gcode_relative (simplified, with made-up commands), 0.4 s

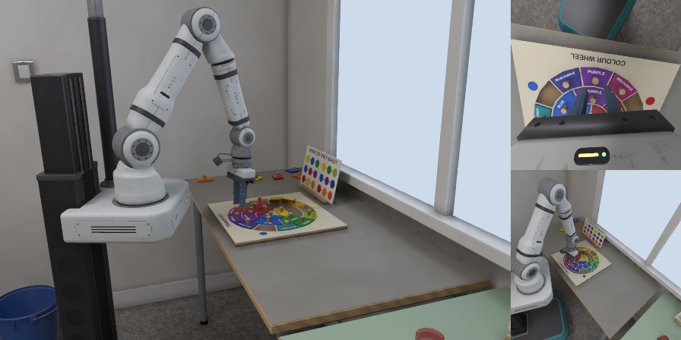R 335 193 77, -8 -4 -100, -57 82 1, 30. Base. Camera 482 -1238 575, -6 96 -26, 100 6 -2

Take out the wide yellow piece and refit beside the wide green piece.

G91 G1 X36.1 Y21.4 Z11.6 A1.4 B13.2 C-9.0 S25.7
